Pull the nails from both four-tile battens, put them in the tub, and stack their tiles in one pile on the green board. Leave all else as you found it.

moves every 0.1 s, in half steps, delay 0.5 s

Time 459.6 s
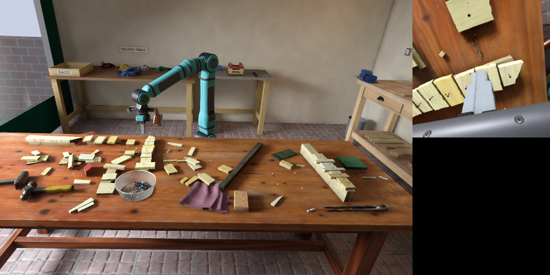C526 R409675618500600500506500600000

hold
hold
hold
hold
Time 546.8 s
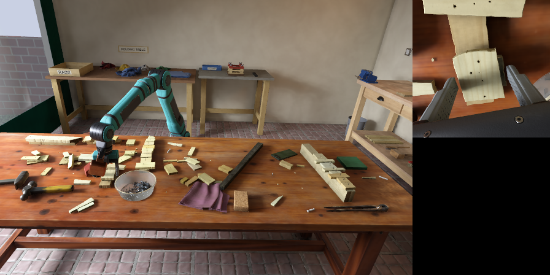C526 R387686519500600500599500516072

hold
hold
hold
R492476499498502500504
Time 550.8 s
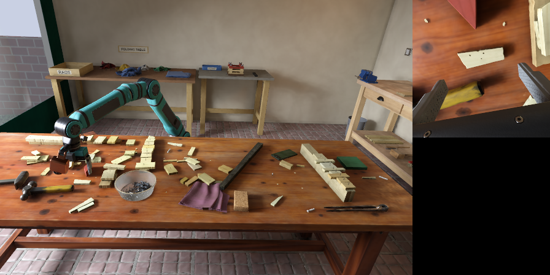C526 R354678509500600500600500502103

R503524510500502500495
R504552516
R507570519
R506568515500502500500
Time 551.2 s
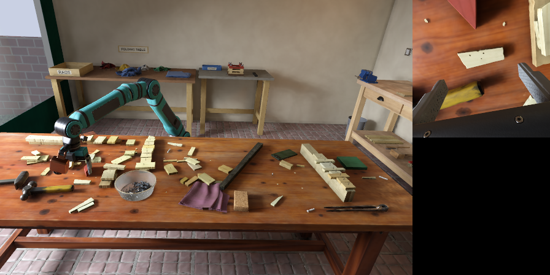C526 R354678509500600500600500502103

R506556511
R503542508
R503528506
R503518504
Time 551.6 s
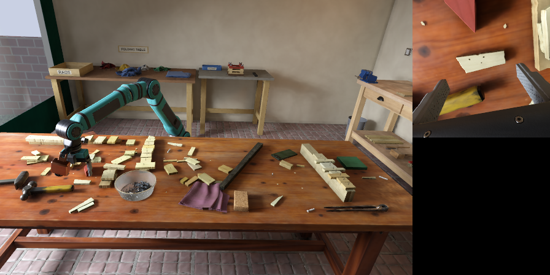C526 R355682510500600500600500501098

R502508502
hold
hold
R500498502500500500460
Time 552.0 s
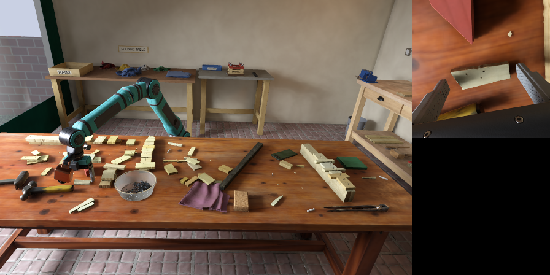C526 R355692512500600500600500500098

R500496502500500500460
R500496502500500500460
R502496502500500500490
R502496502500500500490
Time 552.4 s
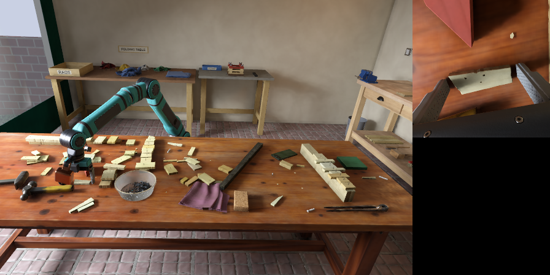C526 R355694512500600500600500500098

R502496502500500500490
hold
hold
hold
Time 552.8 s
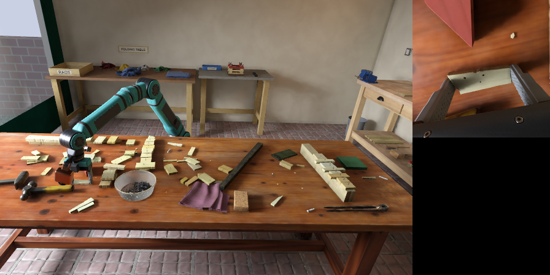C526 R355694512500600500600500500080

hold
hold
hold
hold
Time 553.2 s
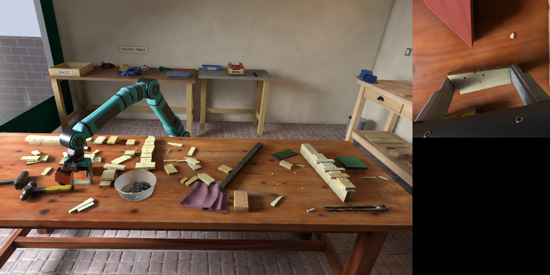C526 R355694512500600500600500500080

hold
hold
hold
hold
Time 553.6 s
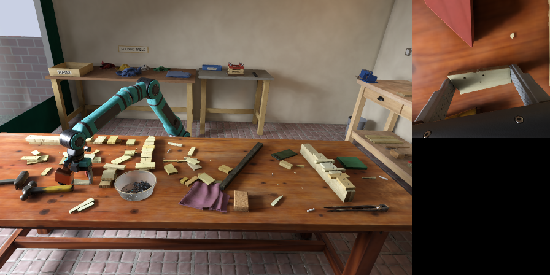C526 R355694512500600500600500500080

R502484502
R502468502
R508446503
R515432504498502500500
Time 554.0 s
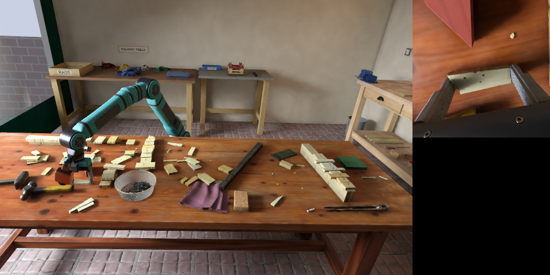C526 R355694512500600500600500500080

R525424505498510500500
R533428508500520500500
R538442509500532500500
R540462511500544500500
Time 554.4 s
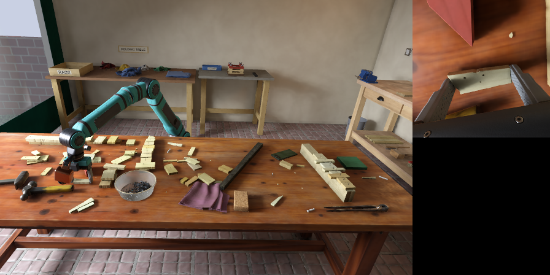C526 R355691512500600500600500500080

R542478511500554500500
R542488511500560500500
R542494509500564500500
R540496509500564500500
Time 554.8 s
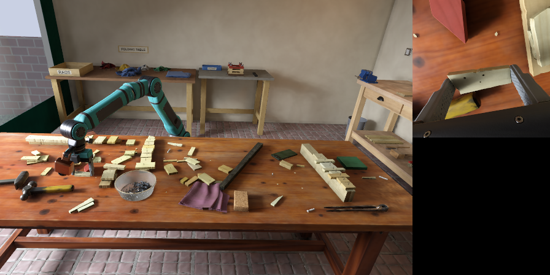C526 R359681513500600499600500494080

R540496509500564500500
R540496511500564500500
R540498511500564500500
R540498509500566500500
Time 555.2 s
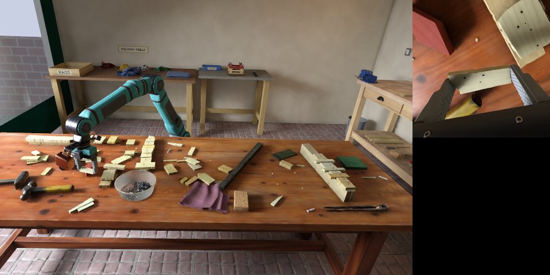C526 R365677514500600500594500467080

R540496509500566500500
R540496509500564500500
R540496509500564500500
R538496509500560500500
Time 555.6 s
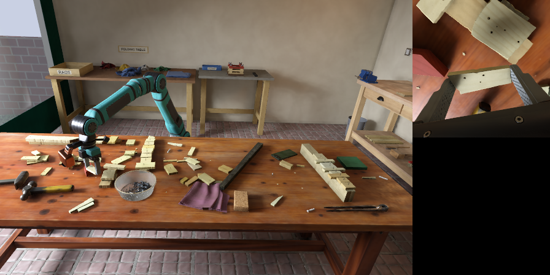C526 R371677515500600500577500436080

R535498507500554500500
R529498506500546500500
R521496505500534500500
R515496504500524500500
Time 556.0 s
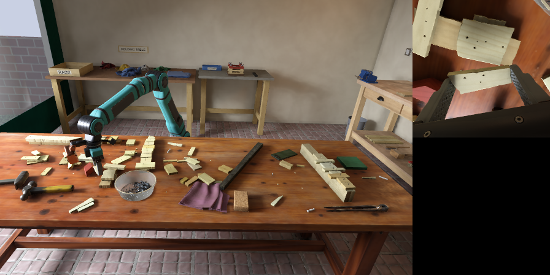C526 R377677516500600499550500414080

R509496505
hold
hold
hold
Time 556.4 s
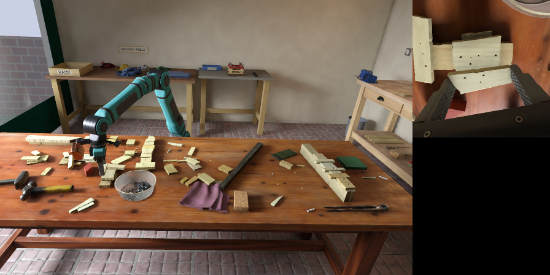C526 R382678517500600499524499403080

hold
hold
hold
hold
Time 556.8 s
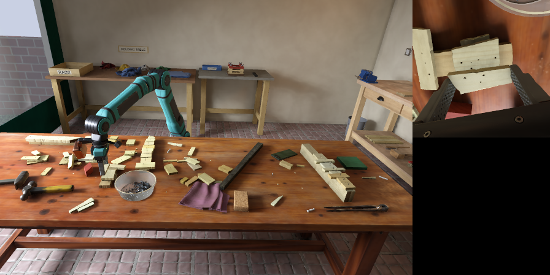C526 R383677518500600500516500401080

hold
hold
hold
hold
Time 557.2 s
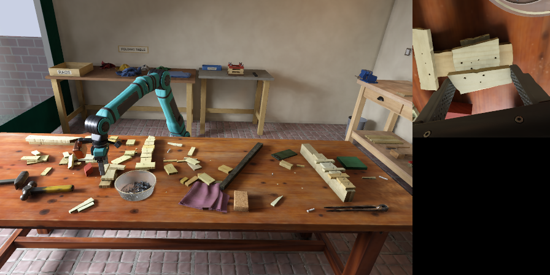C526 R383677518500600500516500401080

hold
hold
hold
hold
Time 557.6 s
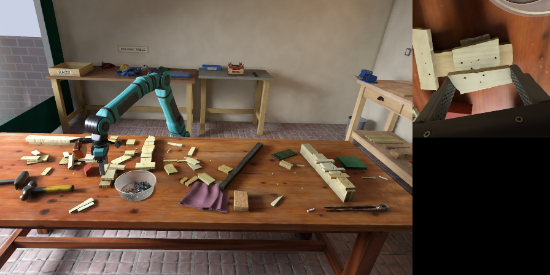C526 R383677518500600500516500401080

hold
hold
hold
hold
